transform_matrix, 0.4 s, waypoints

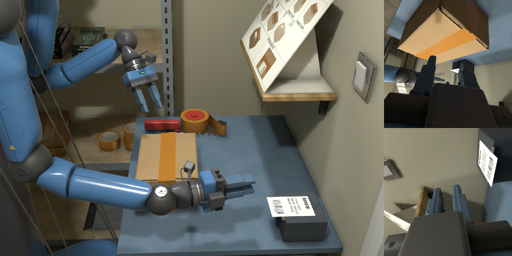R 606 -210 176, 97 24 0, 0 0 -100, 20. L 344 125 213, 36 -50 -79, 81 58 0, 40. Base. Camera 446 -1001 834, 2 85 -53, 100 -2 1
right matrix: 0.240 0.001 0.971 0.606 -0.971 -0.002 0.240 -0.210 0.002 -1.000 0.000 0.176; gripper: 0.020
left matrix: -0.457 0.812 0.361 0.344 0.640 0.583 -0.500 0.125 -0.617 0.002 -0.787 0.213; gripper: 0.040
base: 0.000 0.000 0.000

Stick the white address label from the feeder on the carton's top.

right matrix: 0.240 -0.001 0.971 0.617 -0.971 -0.002 0.240 -0.212 0.002 -1.000 -0.001 0.145
left matrix: -0.459 0.812 0.360 0.346 0.640 0.583 -0.500 0.125 -0.617 0.001 -0.787 0.213; gripper: 0.000
